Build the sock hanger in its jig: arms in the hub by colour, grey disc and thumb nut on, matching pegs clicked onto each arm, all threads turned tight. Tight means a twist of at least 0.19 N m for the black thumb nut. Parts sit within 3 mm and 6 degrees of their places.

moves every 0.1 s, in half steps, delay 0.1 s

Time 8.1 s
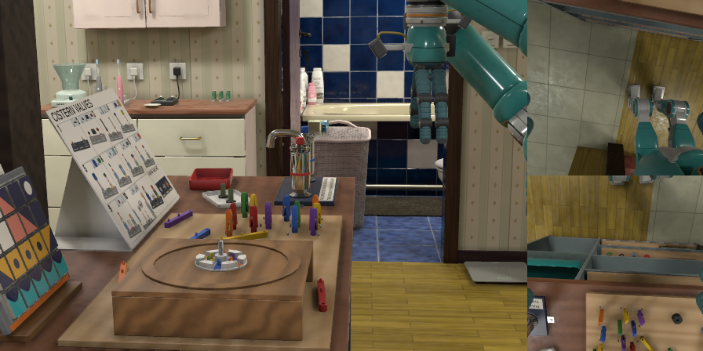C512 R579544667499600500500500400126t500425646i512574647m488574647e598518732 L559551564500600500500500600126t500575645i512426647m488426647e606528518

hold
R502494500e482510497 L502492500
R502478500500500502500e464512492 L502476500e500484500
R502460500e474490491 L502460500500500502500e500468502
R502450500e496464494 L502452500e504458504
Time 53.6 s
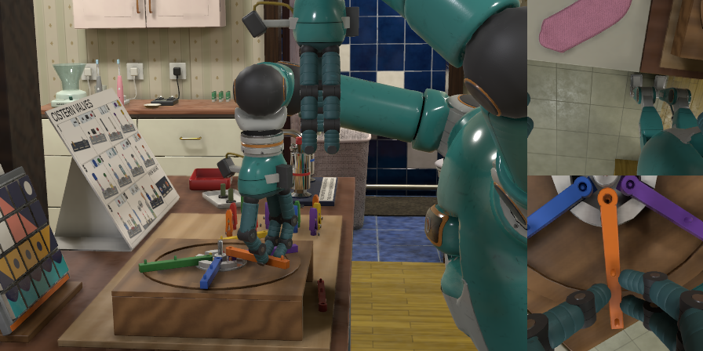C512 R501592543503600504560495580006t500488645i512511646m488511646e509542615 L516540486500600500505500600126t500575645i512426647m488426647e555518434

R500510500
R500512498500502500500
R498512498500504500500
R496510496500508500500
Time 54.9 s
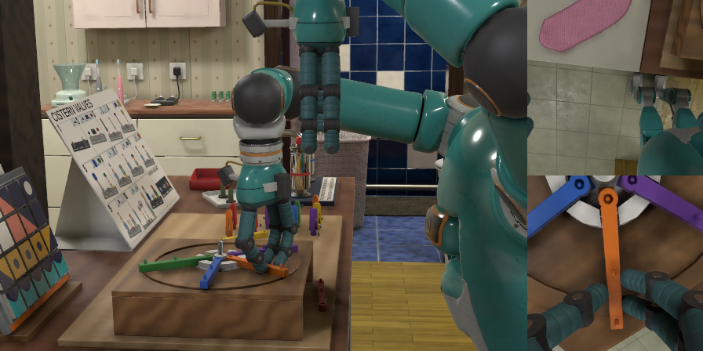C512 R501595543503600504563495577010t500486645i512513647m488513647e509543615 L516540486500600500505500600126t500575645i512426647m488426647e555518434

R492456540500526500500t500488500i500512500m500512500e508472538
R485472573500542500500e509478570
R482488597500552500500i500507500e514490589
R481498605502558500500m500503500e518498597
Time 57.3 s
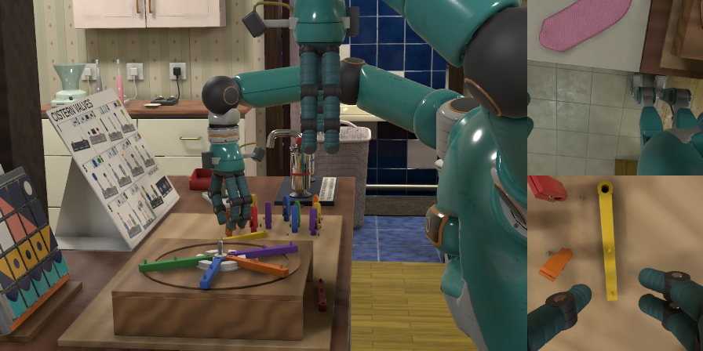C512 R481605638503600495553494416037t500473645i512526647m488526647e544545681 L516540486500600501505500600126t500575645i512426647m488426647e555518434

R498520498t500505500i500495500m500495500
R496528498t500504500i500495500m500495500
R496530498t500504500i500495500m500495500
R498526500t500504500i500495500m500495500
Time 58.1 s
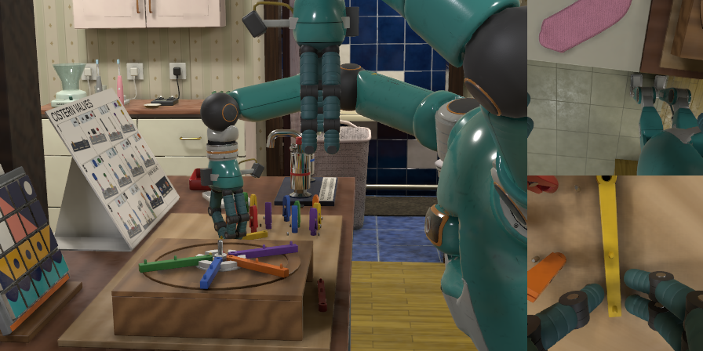C512 R481613638503600495554494416014t500483645i512514647m488514647e543548681 L516540486500600500505500600126t500575645i512426647m488426647e555518434

Rt500504500i500495500m500495500
Rt500505500i500495500m500494500
Rt500501500i500499500m500499500
Rt500505498i500496498m500496498
Rt500510495i500493496m500493496
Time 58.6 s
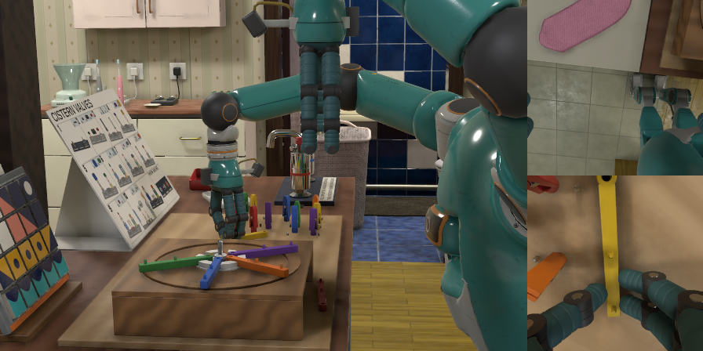C512 R481612638503600495554494416008t500485646i512511647m488510648e543548681 L516540486500600500505500600126t500575645i512426647m488426647e555518434

R500496500t500514493i500490495m500490495
R500486500t500513494i500491496
R500472500i500490496
R500462500t500512495m500490496
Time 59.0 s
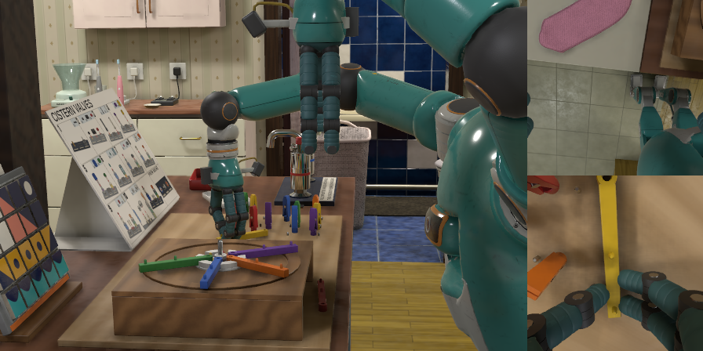C512 R481611638503600495554494416006t500487645i512510646m488510646e543548681 L516540486500600500505500600126t500575645i512426647m488426647e555518434

R498460500
R498466500
R500480500
hold
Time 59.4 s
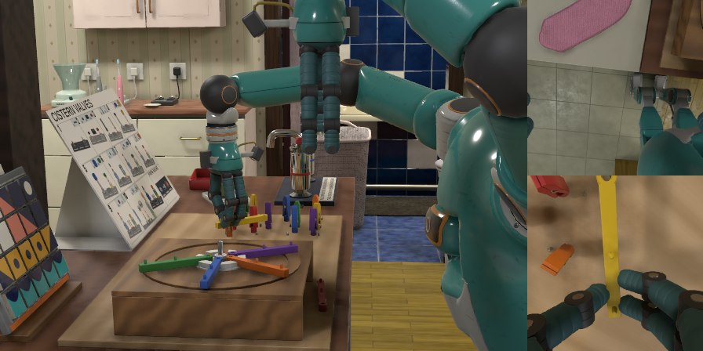C512 R481604638503600495554494416006t500487645i512510646m488510646e543546680 L516540486500600500505500600126t500575645i512426647m488426647e555518434

hold
hold
R495486480502510500500e492488490
R488474456502522500500
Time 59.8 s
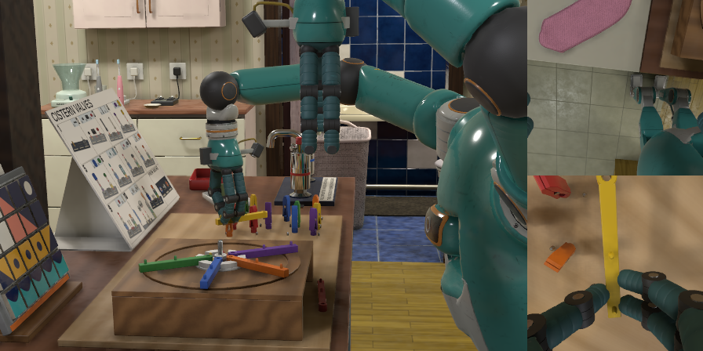C512 R481603638503600495553494415006t500487645i512510646m488510646e543545680 L516540486500600500505500600126t500575645i512426647m488426647e555518434

R481468433500534500500
R478472417500542500500
R476474409500546500500
R476478407500548500500e450484444
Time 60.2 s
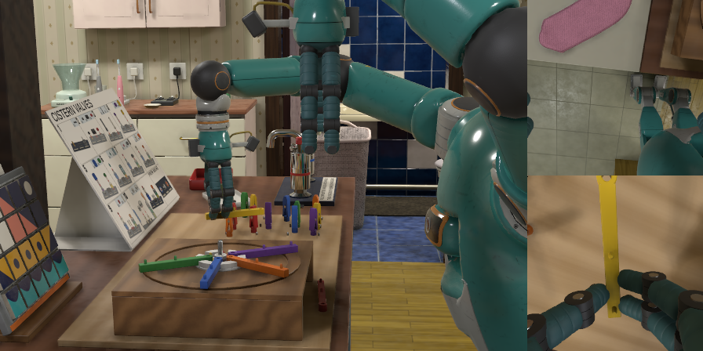C512 R477596623502600495529495404006t500487645i512510646m488510646e536543674 L516540486500600500505500600126t500575645i512426647m488426647e555518434

R476480407500548502500
R476480407500548502500
R476486407500546500500
R476486407500546500500
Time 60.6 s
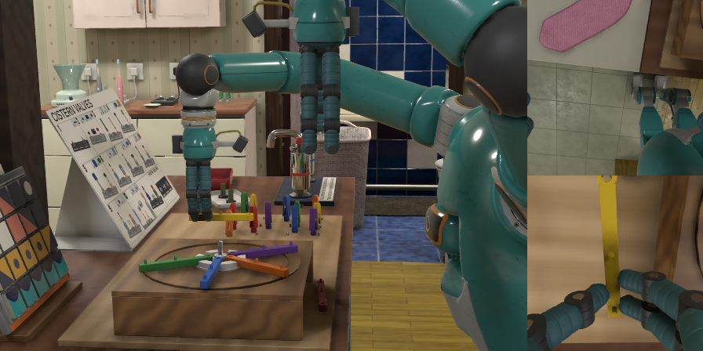C512 R471592602500600495494495400006t500487645i512510646m488510646e525540661 L516540486500600500505500600126t500575645i512426647m488426647e556518434

R476488407500548500500e463482422
R476488407500548500500
R476492409500546502500
R478500417500542502500
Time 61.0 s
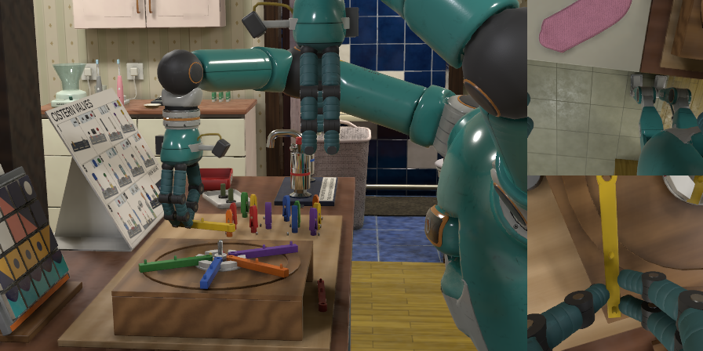C512 R466589582499600495460495409006t500487645i512510646m488510646e516537644 L516540486500600500505500600126t500575645i512426647m488426647e555518434

R483512439500532502500
R488516462498520502500
R495512484
R500506498500502500500
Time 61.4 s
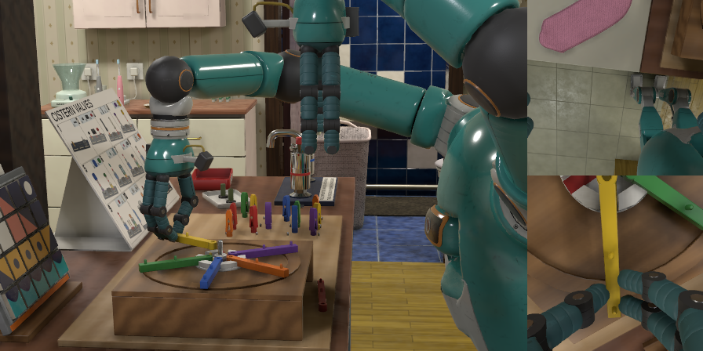C512 R463591570497600495442495419006t500487645i512510646m488510646e512538632 L516540486500600500505500600126t500575645i512426647m488426647e555518434

hold
R500500500
hold
R498500506498500498500
R496500510
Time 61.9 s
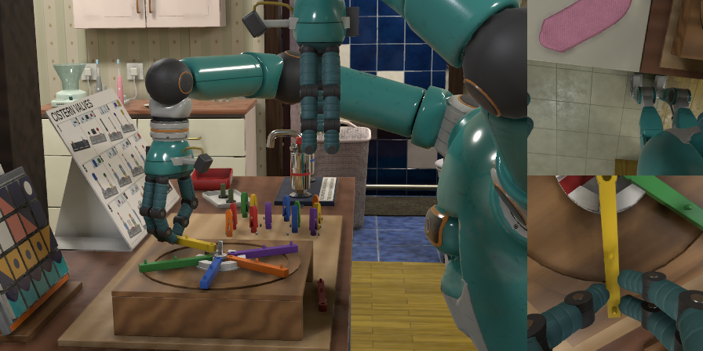C512 R463592570497600496442495419006t500487645i512510646m488510646e512538632 L516540486500600500505500600126t500575645i512426647m488426647e555518434

R498502508
R500502502
R500504500
R500506500
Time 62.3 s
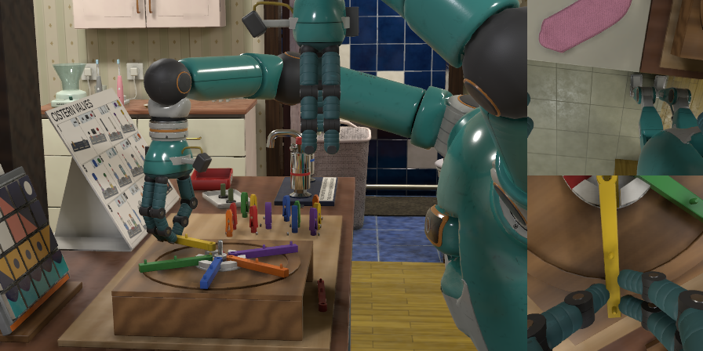C512 R463592572498600495441495419006t500487645i512510646m488510646e512539633 L516540486500600500505500600126t500575645i512426647m488426647e555518434

R500510502
R500514502
R502514504500504500500
R504510504500508500500
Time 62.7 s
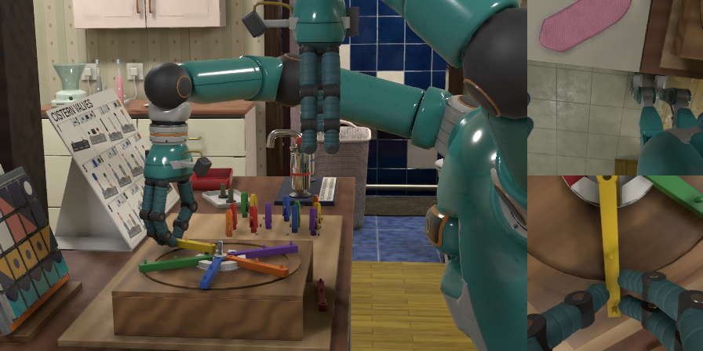C512 R463594572498600495441495419006t500487645i512510646m488510646e512540633 L516540486500600501505500600126t500575645i512426647m488426647e555518434

hold
R500504502500502500500
R500504500
R500502500
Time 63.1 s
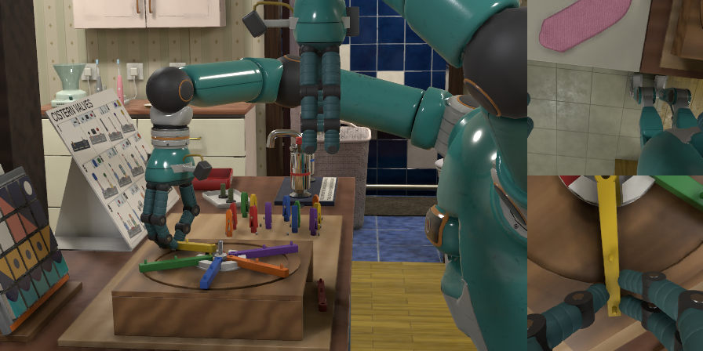C512 R463595572498600494438494421006t500487645i512510646m488510647e512540634 L516540486500600501505500600126t500575645i512426647m488426647e555518434

Rt500509497i500493498m500492497
Rt500503499i500498499m500497499
R500500500t500499500i500501500m500501500
Rt500498500i500502500m500502500
R500500500t500497500i500503500m500503500
R500490500t500496500i500504500m500504500e502488498
R502478500t500488500i500513500m500513500
R502472500500498500500t500481500i500520500m500521500
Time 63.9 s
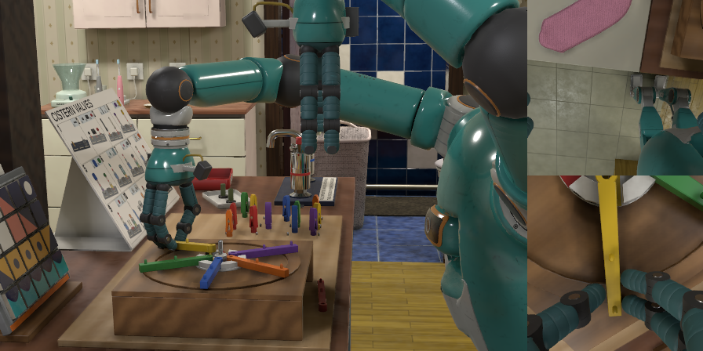C512 R463595573498600495438495421013t500483645i512513646m488513647e512539634 L516540486500600500505500600126t500575645i512426647m488426647e555518434

R502474500t500475500i500526500m500526500
R512476497500496500500t500473500i500528500m500528499
R524482495502492500500t500473500i500528500m500528499
R532486495502490500500t500472500i500528500m500527500
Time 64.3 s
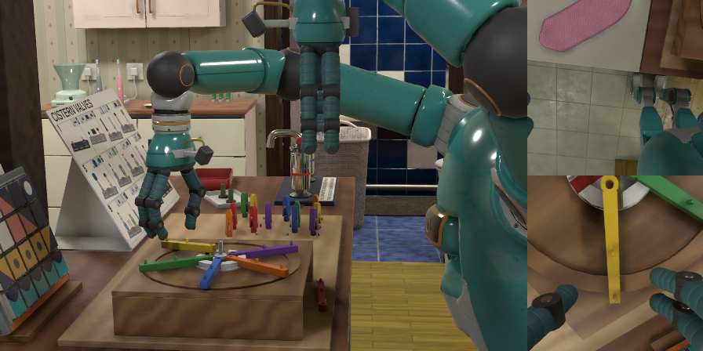C512 R464589572498600495440495420065t500457646i512539647m488540647e513537634 L516540486500600500505500600126t500575645i512426647m488426647e555518434

R536488492502488500500t500485500m500519500
R540490492502486502500t500490499
R546492492502486502500e511484516
R550496492502484500500
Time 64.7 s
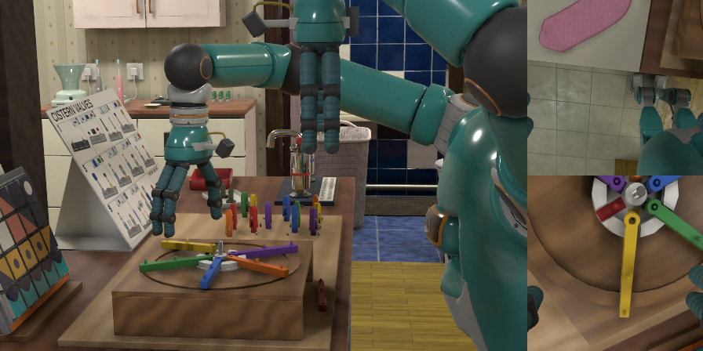C512 R472586571498600496447496415117t500433646i512566647m488566647e514535636 L516540486500600501505499600126t500575645i512426647m488426647e555518434

R554498492502484500500t500500499
R554498490502484500500t500501500
R554498490502484502500
R552500490502484502500
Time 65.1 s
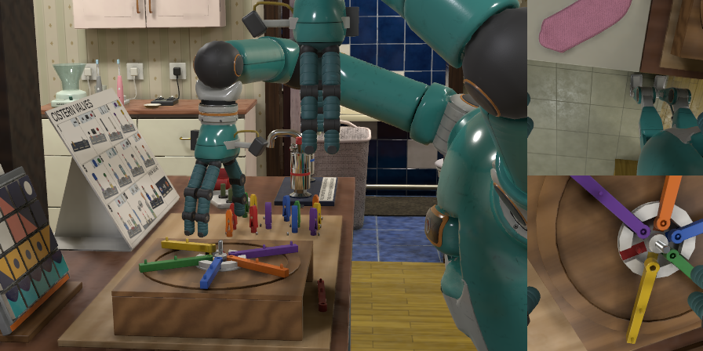C512 R483586569497600498458497409119t500431645i512567647m488567647e516532639 L516540486500600501505499600126t500575645i512426647m488426647e555518434

R552500490502484500500
R554502490502484500500e506488504
R554502490502484502500e506486502
R554504492502484502500e504490500
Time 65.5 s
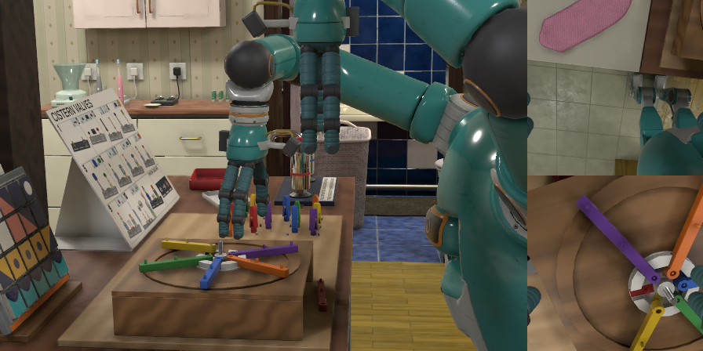C512 R495586567496600499469497405119t500431645i512567647m488567647e517530640 L516540486500600501505499600126t500575645i512426647m488426647e555518434

R554504492502482500500e502494498
R554506490502482500500e502492494
R552508490502484502500e500496494
R552512492502484502500e498500494
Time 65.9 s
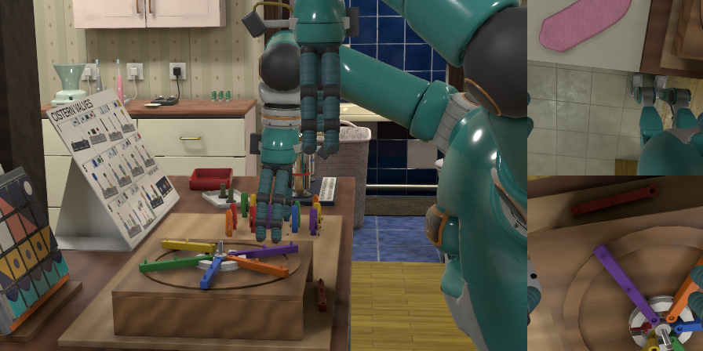C512 R506587565495600500482499402119t500431645i512567647m488567647e518528640 L516540486500600500505500600126t500575645i512426647m488426647e555518434

R552514492502484500500e498498492
R550518490500484500500
R544522492500486502500
R534530495502488502500
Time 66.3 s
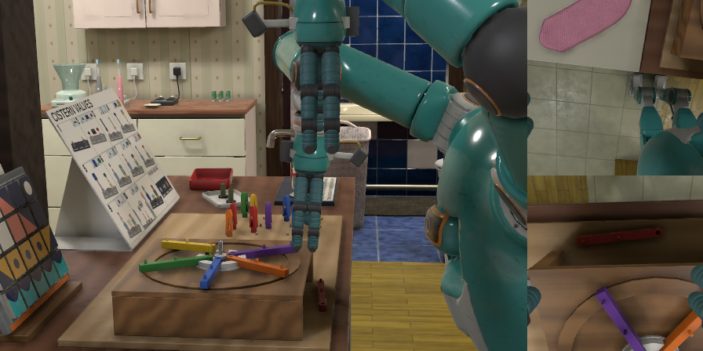C512 R517590563493600500494500400119t500431645i512567647m488567647e517528638 L516540486500600501505499600126t500575645i512426647m488426647e555518434

R526536495502488500500
R520540495500490500500
R516538497500492502500
R510532500500494500500
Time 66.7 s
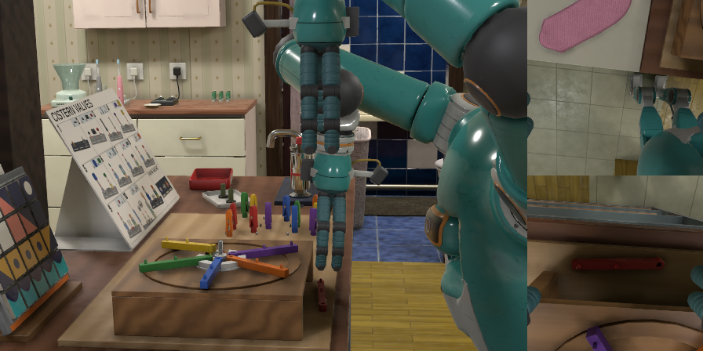C512 R524597562492600500502501400119t500431645i512567647m488567647e515531635 L516540486500600500505500600126t500575645i512426647m488426647e555518434

R506526500500496500500
R500522500500496500500
R500520500
R500512500500498500500
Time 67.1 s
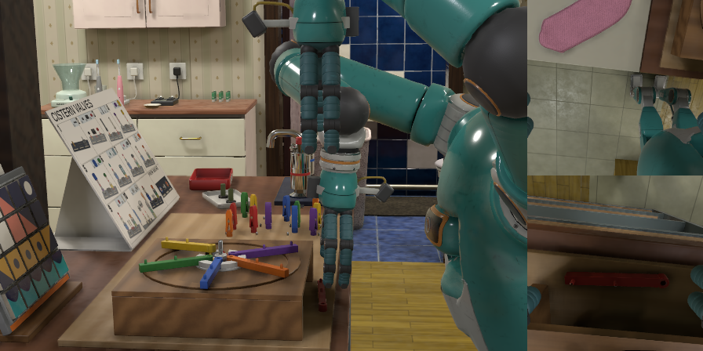C512 R525603562492600500506501400119t500431645i512567647m488567647e514534634 L516540486500600500505500600126t500575645i512426647m488426647e555518434

hold
hold
R498508498e500498498
R494518498500500496500
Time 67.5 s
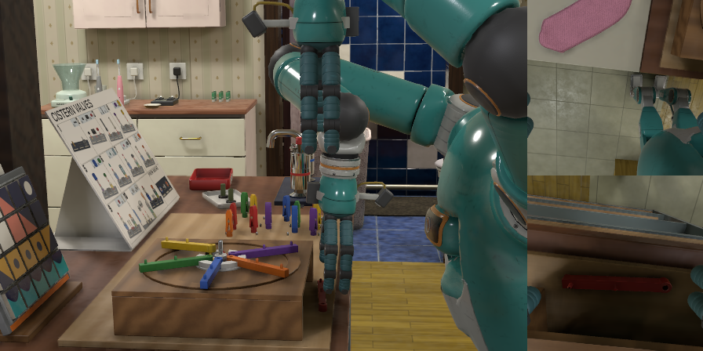C512 R525605562492600500507501400119t500431645i512567647m488567647e513535634 L516540486500600500505500600126t500575645i512426647m488426647e555518434

R492524498
R492526498500500496500
R496524498
R500518500
